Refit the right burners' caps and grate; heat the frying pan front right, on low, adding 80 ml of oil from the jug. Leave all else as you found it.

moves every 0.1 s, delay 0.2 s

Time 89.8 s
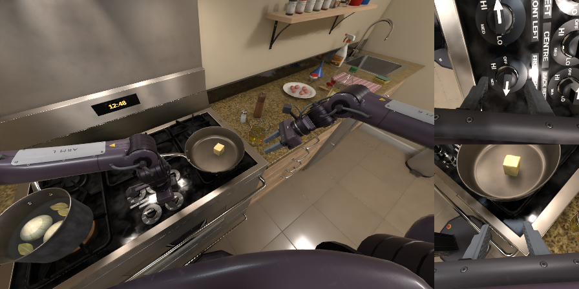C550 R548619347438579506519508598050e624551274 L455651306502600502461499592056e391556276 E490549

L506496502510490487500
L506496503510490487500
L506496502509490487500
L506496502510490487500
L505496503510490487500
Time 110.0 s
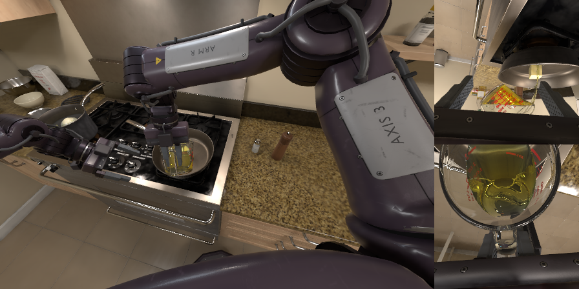C550 R468603314504594466599500512023e534517303 L426619323576564506492500600100e373555241 E490549

hold
R502498498
hold
R501498498
hold
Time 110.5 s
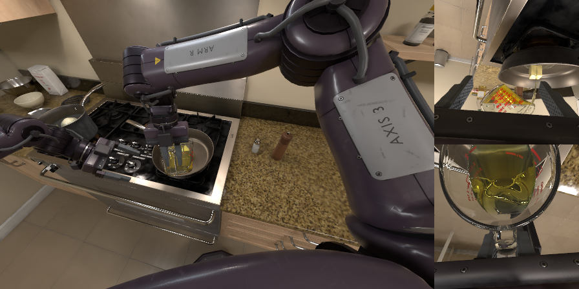C550 R468603313504594466599500512023e534517303 L426619323576564506492500600100e373555241 E490549

hold
R502497499
hold
hold
hold
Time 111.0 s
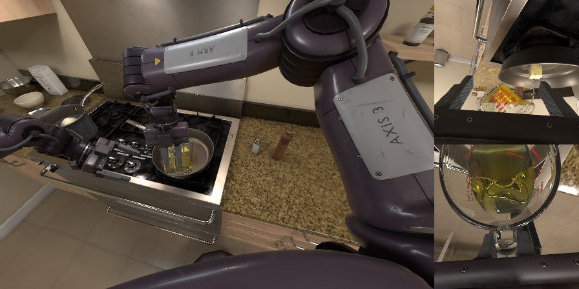C550 R468603313504594466599500512023e534517303 L426619323576564506492500600100e373555242 E490549

hold
hold
hold
hold
hold
